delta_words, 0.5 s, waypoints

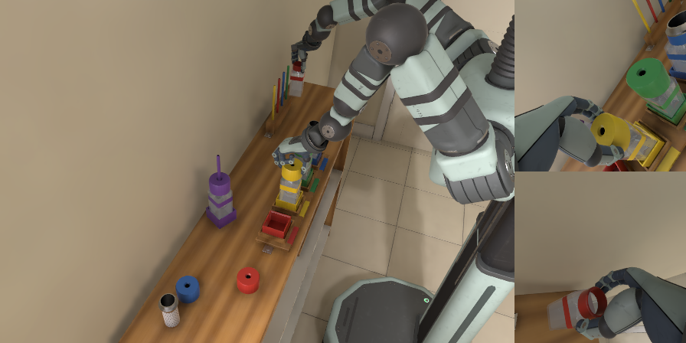R 167 757 1384, -1 100 0, -32 0 95, 53, tips 13 7 104, 20 72 106, 5 72 105, -8 34 56. L 104 723 799, 0 100 -1, 86 0 -51, 45, tips 13 -9 105, 21 -66 105, 6 -67 105, -8 -35 47. Base. Camera 875, 1 68 73, 100 -2 0

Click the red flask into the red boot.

R right 0 open 1t500500500i500500500m500500500r500500500 L left 1 down 1 cw 58 close 15t502470493i498516497m500514496r500499499 B500500500
